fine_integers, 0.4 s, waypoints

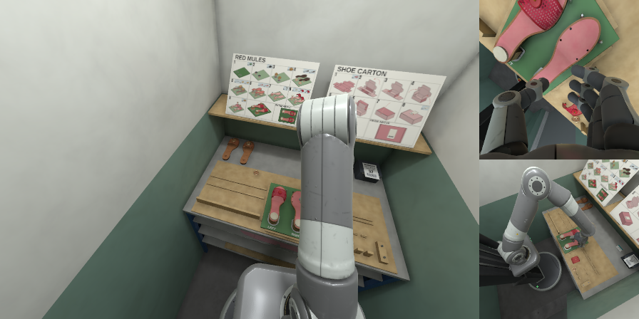R 506 -98 930, -11 14 -98, 55 -82 -18, 38, tips 0 -31 175, 30 30 178, 0 30 178, -30 30 178. Base. Camera 19 169 1712, 67 10 -73, 15 -99 0
50622,-9762,92998,-28425,-8729,918,3803,0,-3133,17533,3035,2998,17801,0,3000,17797,-3034,3012,17795,0,0,0

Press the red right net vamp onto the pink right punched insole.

44584,-18319,93270,-29610,-747,182,4036,0,-3286,17563,3034,3105,17824,0,2995,17765,-3034,3138,17821,-4,0,-1
